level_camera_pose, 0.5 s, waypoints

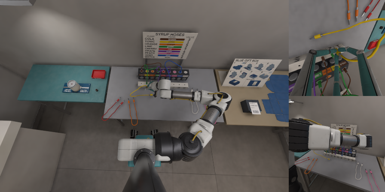R 25 1038 499, -42 85 32, -68 -53 51, 8, tips 0 -7 198, 10 5 199, -12 5 199. Base. Head 0 68. Camera 1169, 0 93 37, 100 0 0
R506760375458585532432447551008t500500500i500500500m500500500 B500500500 E500500

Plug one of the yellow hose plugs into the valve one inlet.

R492764394458585532432447551000t500506498i478494491m520493492
